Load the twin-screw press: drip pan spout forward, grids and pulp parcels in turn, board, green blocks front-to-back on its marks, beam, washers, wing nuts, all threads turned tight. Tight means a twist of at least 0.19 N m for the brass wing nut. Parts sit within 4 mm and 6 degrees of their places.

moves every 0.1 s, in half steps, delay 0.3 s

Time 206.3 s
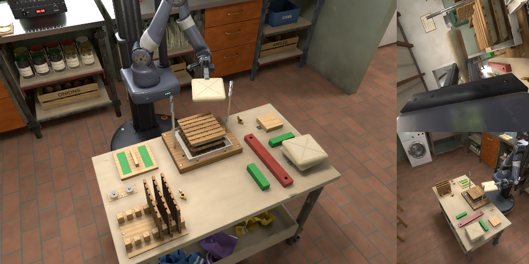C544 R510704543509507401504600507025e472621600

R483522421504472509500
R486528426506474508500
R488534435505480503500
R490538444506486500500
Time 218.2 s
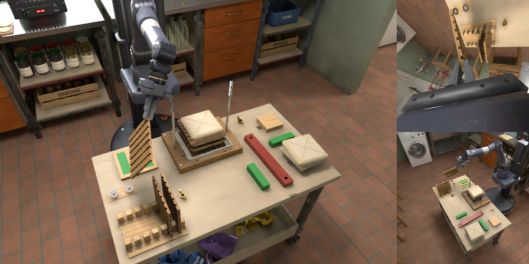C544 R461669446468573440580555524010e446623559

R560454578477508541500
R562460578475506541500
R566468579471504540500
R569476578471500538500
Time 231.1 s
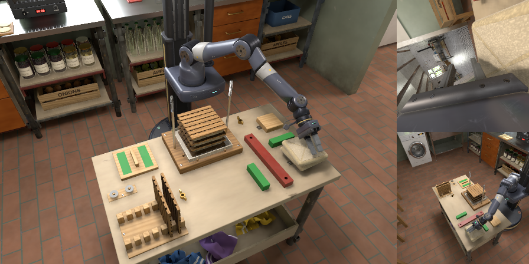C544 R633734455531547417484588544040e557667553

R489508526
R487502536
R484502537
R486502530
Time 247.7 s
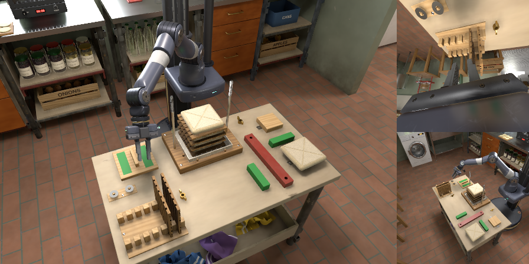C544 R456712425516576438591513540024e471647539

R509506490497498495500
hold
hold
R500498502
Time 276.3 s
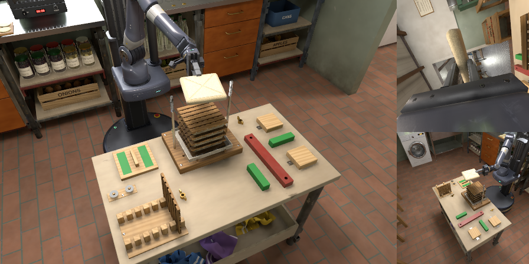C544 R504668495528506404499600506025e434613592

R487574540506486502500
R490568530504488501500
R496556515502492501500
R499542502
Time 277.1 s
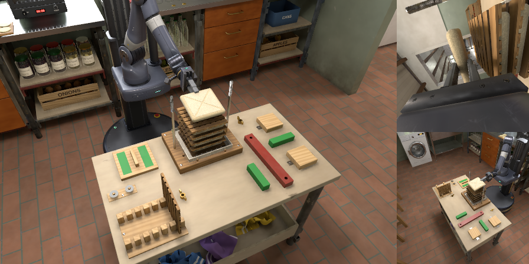C544 R502699509543515411493599514025e442617587

hold
hold
hold
R498494499
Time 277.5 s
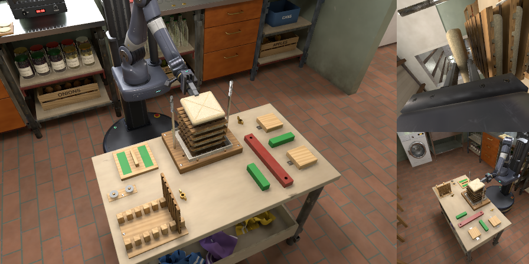C544 R502700508543516411493599515025e443617586

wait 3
R496500501
R495504503
R497514503496500499500
R498520501
R498520501
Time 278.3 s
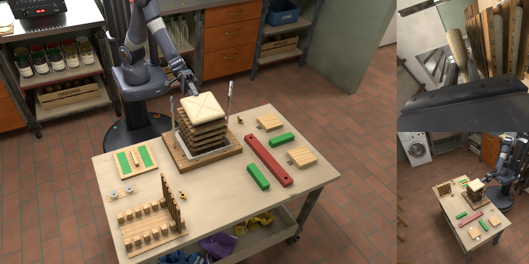C544 R502701509543516411494599515025e443618586

R498510501
R498504501
hold
hold
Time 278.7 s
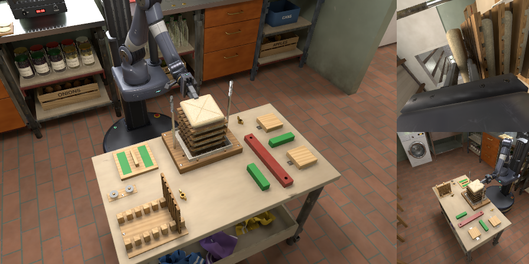C544 R502705509543515411493599514025e447620583

hold
R498496499500498500514
hold
hold
hold
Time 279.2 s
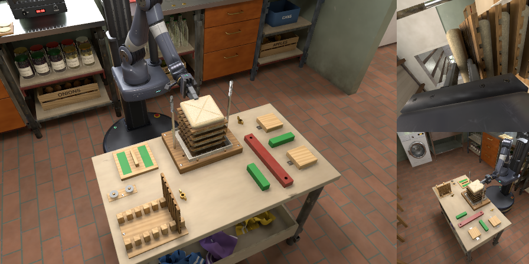C544 R502706509543516411493599514025e446620583

hold
hold
R498500499506500502500
R499500498515502506500
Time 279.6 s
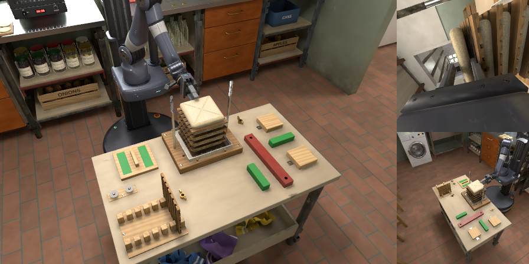C544 R502706509544516411493599514039e446620583

R499500496524502512500
R499500496531502516500
R499502496533500515500
R499502498533500515500
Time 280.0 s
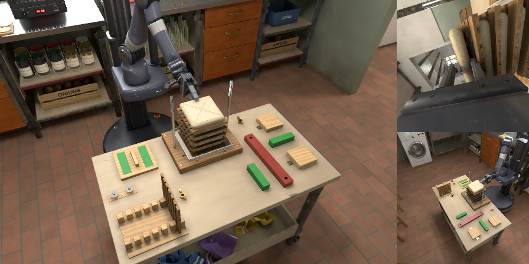C544 R502706508542527413488596525039e442617585

R498502501529500514500
R498500506526500511500
R495498513517498507500
R490496522
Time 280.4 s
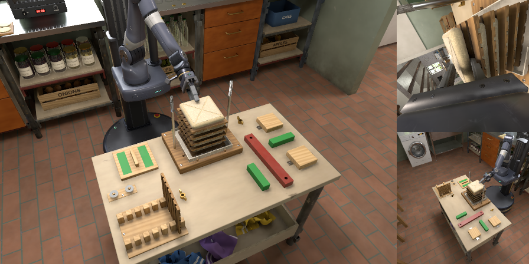C544 R502707508537552423478585547039e435614590

R485494527
R484488529
R485486527
R489484520
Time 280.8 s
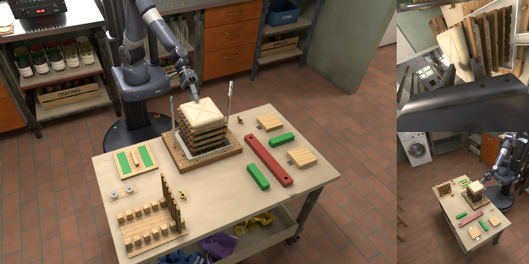C544 R500706511536558427475581553039e432613593

R493490511
hold
hold
hold
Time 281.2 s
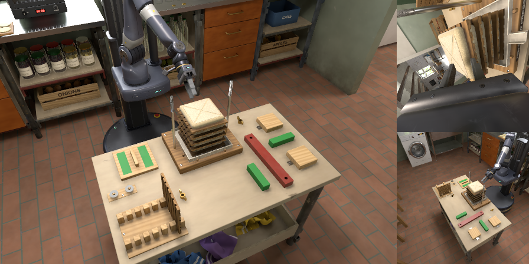C544 R498703516536558427475581553039e428611597

hold
hold
hold
R500500500
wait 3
R498492499500502500485
R497484495501504498500
R497478481504510493500
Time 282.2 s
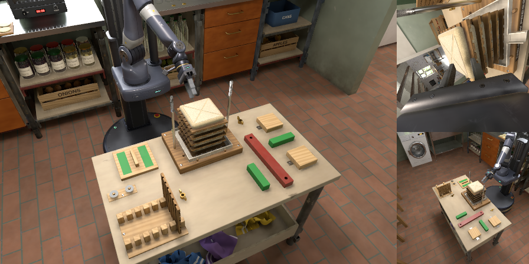C544 R498703516536558427475581553039e428612597

R496474462507518489500
R495474439510528484500
R494474420512534478500
R492476403515540475500
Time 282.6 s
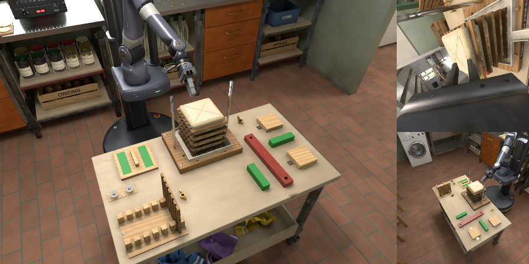C544 R498699511533559426483581557024e427611596

R489476394515540473500
R484470395514538471500
R479460397513536466500
R472446402510532463500
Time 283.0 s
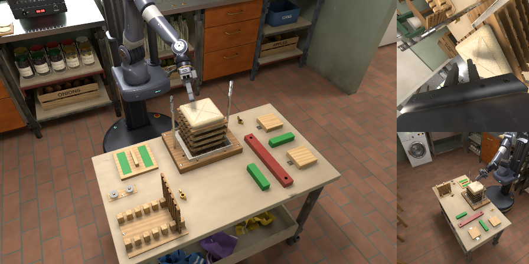C544 R496693488521563425519573566024e433614587

R465440404505530464500
R461446405503528464500
R456462408505526464500
R450484408509524465500
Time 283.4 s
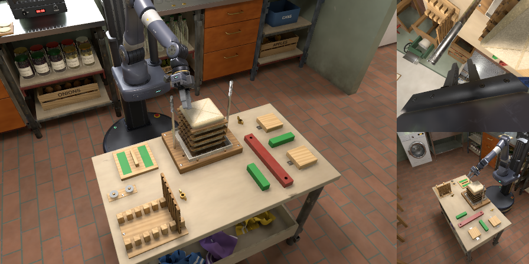C544 R491683468520563425549560563024e434617578

R447508412513524466500
R450538416514522469500
R454562424516518471500
R458580433519516474500
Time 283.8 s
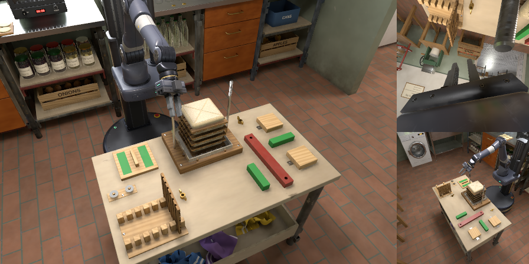C544 R481680448522563426574539555024e432622566

R462588440519516476500
R472586447516514477500
R481580454513512481500
R488564466508508486500
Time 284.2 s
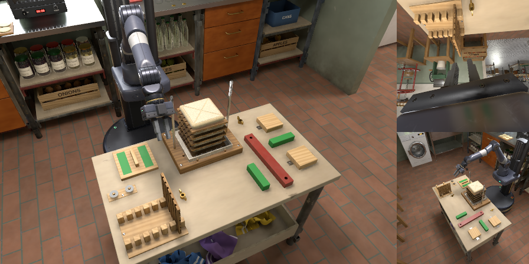C544 R472696432526569432586515548024e431633550

R494546476504504491500
R496526484502502494500
R500512492
R501502498500500500500
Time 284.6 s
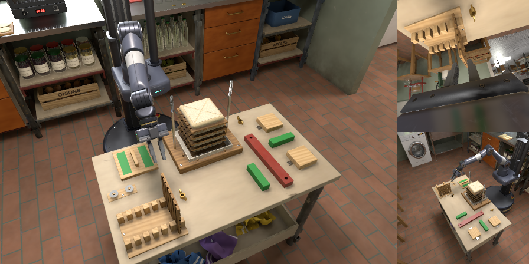C544 R469711423529571436590501543024e431644539

hold
hold
R499498502
hold
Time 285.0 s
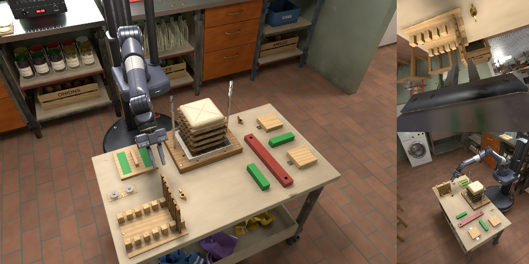C544 R469713422530571436591500542024e431646538

R501498504
hold
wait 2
R501502498
R502506494
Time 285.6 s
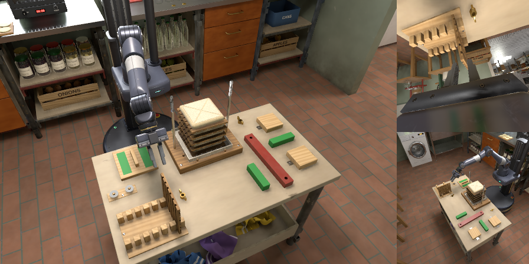C544 R469713422530571436591500542024e431645538

R503514488
R507518483
R509522482
R508520484
R505514487
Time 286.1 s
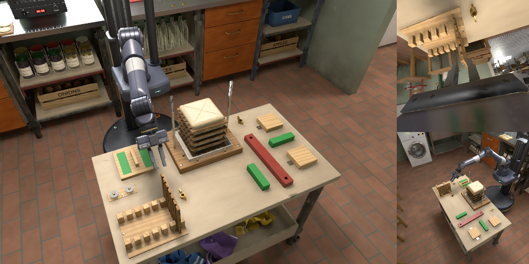C544 R470716420530571436591500542024e432649536

R502508492
hold
hold
hold
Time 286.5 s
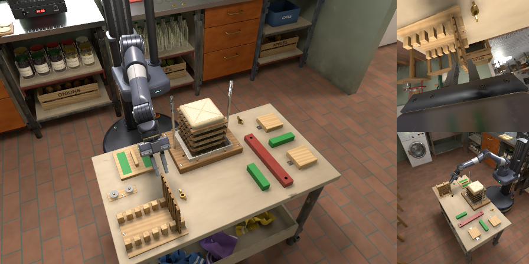C544 R472720417530571436591500542024e433654533

R499500502500500500477
hold
hold
hold
hold
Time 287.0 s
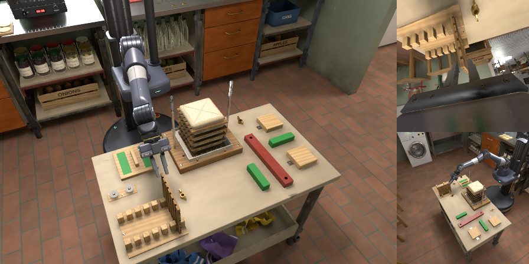C544 R472720417530571436591501542016e433654533

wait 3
R499492502
R499486504
R498470508
R495454513
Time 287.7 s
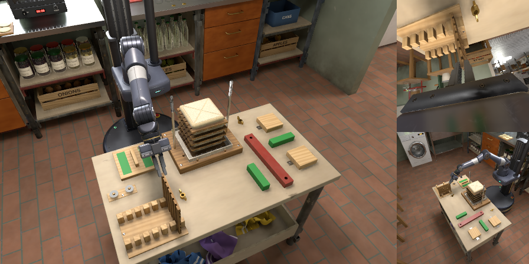C544 R472720417530571436591500542010e433654533

R495436517496500499500
R499426518494498500500
R513420514488496505500
R527420507481494508500
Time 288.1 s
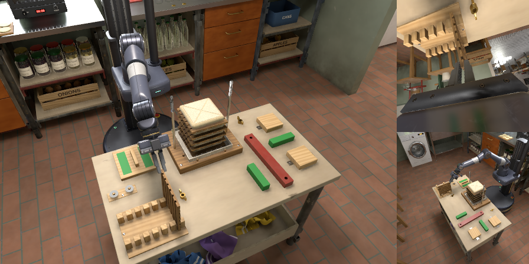C544 R471713418529571436591501542010e432648536

R546416500474492512500
R560416499471490517500
R571420506470488519500
R574418517470486519500
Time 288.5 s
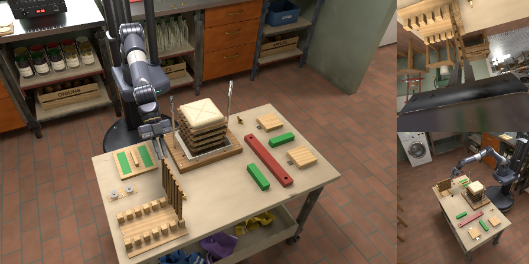C544 R475696421529565430589510545010e434642542

R574420532472486520500
R569428543476488521500
R568436555480488522500
R565446567484488523500
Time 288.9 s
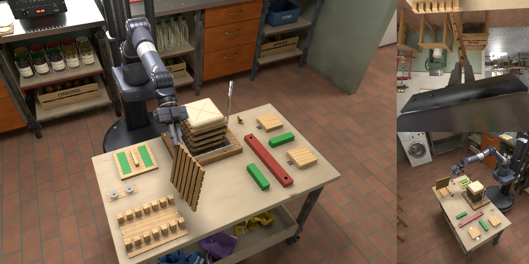C544 R491679423527553419581533548010e441638548

R558460577489490526500
R553470588490494529500
R544484594495498528500
R536496598498498531500
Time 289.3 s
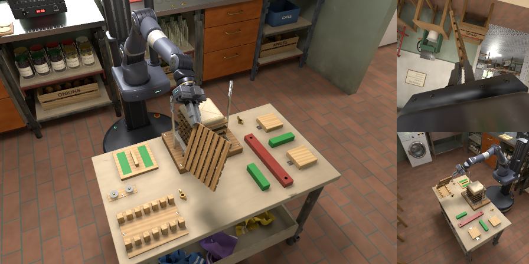C544 R506666436526546415569553549010e446632559

R525506600500502531500
R518514604500504531500
R513518607498506532500
R507522605495510534500
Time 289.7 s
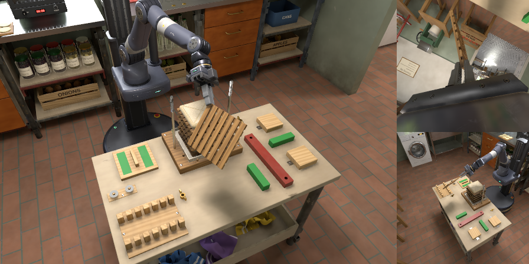C544 R516664457516549414554569549010e449626570

R506526605495510534500
R502530602493510533500
R501534599489510532500
R501538598486510531500
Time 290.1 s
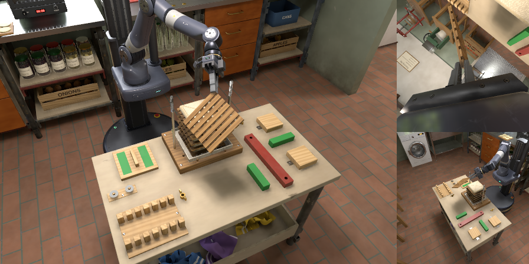C544 R519669483496548412535583544010e452623581

R498546593482512530500
R496552586478514529500
R494556579471512525500
R492560570467510522500
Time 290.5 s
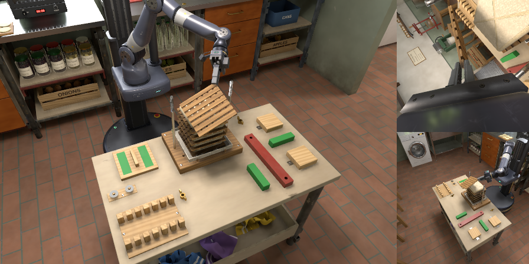C544 R520676502481538409520592534010e459625588

R490560553469508517500
R491556535472506511500
R490546516480504505500
R491536504489500503500
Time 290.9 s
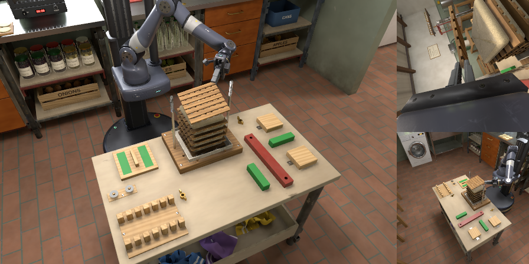C544 R519689519469513406505599512010e472633592

R492522498
R495512497
R497504497
R498500499
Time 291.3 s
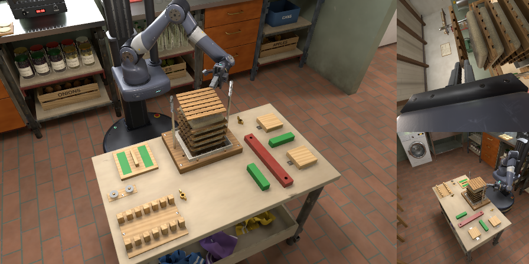C544 R518699522467500405501600500010e478639592

hold
hold
R498498501498502501500
R498498501498500501500
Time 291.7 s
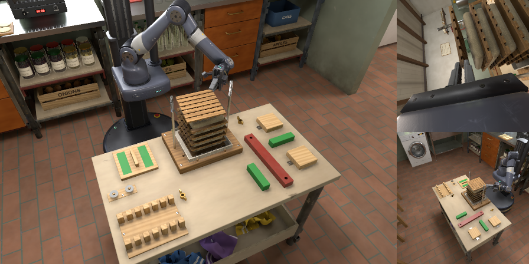C544 R518700521467500406501600500010e478640591

R498500499498496501500
R496502499498494501500
R496508501496490501500
R496512501493488502500
R496516501495490503500
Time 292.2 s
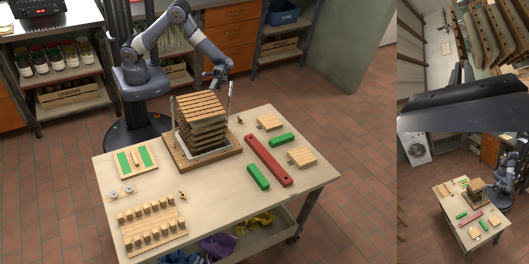C544 R517700521469499405500600499010e478640591

R496520499
R498516499498498499500
R498510499
hold
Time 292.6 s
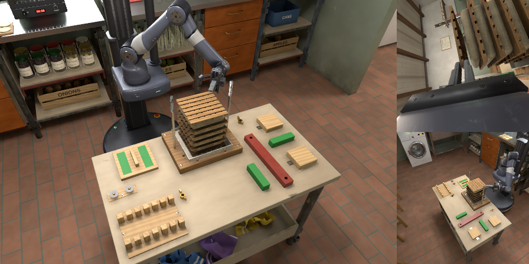C544 R517704521476497403499600497010e479641591

hold
hold
hold
hold
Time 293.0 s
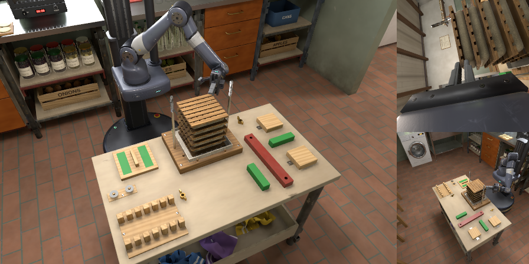C544 R517706521476497403499600497010e480641591

R496498499
hold
hold
R496498499500500500510
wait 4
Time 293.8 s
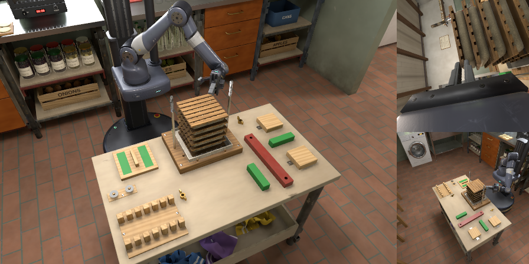C544 R517706521476497403499600497018e480641591

hold
R501500511
R506500524
R510498532
R509498527
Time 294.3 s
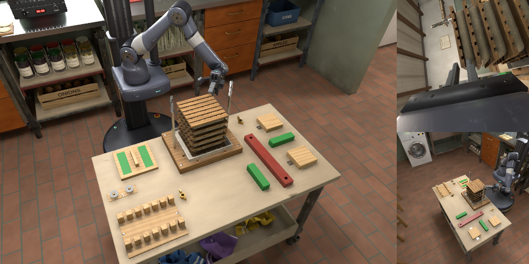C544 R517706521476496403499600497020e480641591

R504500518
hold
R498498499
hold
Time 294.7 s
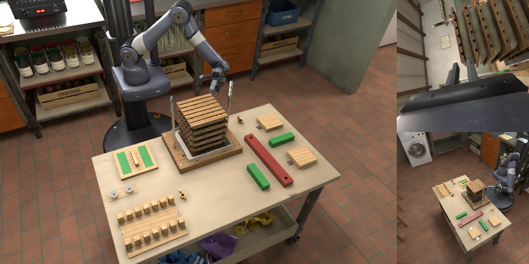C544 R519706527477496403499600497020e481642594

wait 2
R497494503502500501518
R494488507504500501500
R480484505512500501500
R459482500522502504500
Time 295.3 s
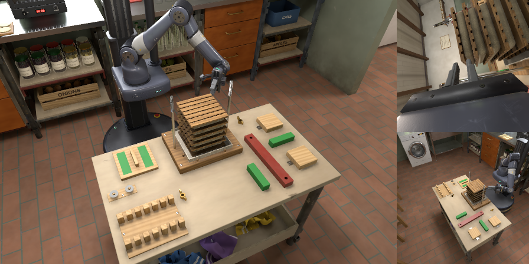C544 R519706528476497403499600497020e481641595

R434480491532504504500
R414484482541504502500
R398492469546504500500
R390498461547506496500
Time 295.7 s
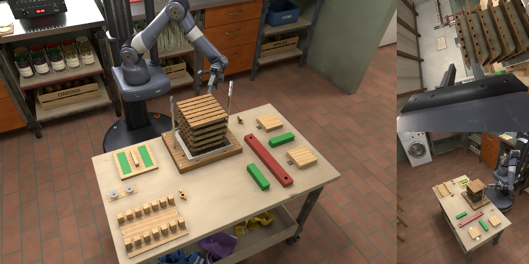C544 R513703528476508403497600509038e471631595

R390506455544510491500
R393512451543514486500
R398520448541518484500
R400526447539522479500
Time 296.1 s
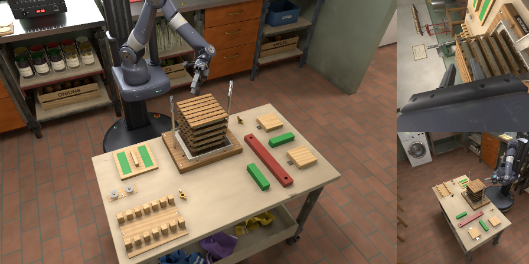C544 R491701520472540413499591542038e448618593

R407532446535526476500
R413536444532530473500
R420540442530532473500
R425544439530536473500
